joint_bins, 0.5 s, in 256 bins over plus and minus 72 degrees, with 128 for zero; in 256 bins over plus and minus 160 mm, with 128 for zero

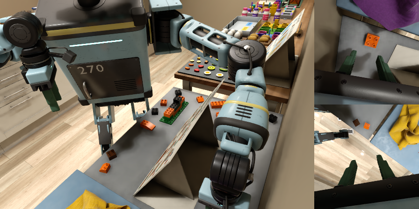R joints 120 36 -74 133 -73 100 0, 320 -122 321, 0 0 -100, 99 17 0, 48. L joints 107 37 -107 70 93 -68 -1, 589 296 61, -1 0 -100, -57 -82 1, 48. Torso joints 432. Base. Camera 859 144 652, -81 4 -58, 11 99 -8

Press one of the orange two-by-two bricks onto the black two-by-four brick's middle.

128 128 128 128 128 128 128 110 126 122 129 120 129 128 124 111 128 128 128 128
